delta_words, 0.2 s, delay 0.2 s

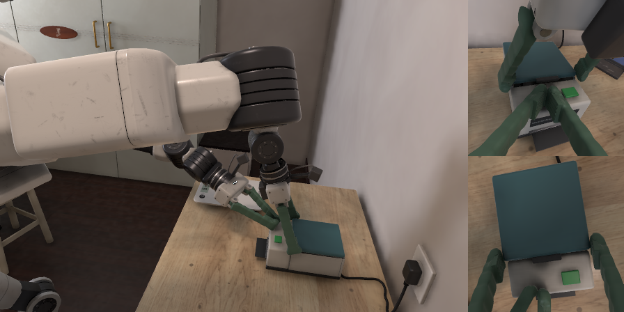R 183 556 700, 37 93 -4, -13 1 -99, 119. L 137 551 727, 80 37 -47, -51 0 -86, 0. Camera 1419, 3 45 89, 100 -6 0

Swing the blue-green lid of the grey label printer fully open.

R right 6 up 37 near 2 tipaway 0 close 10 L down 6 tipaway 0 open 1
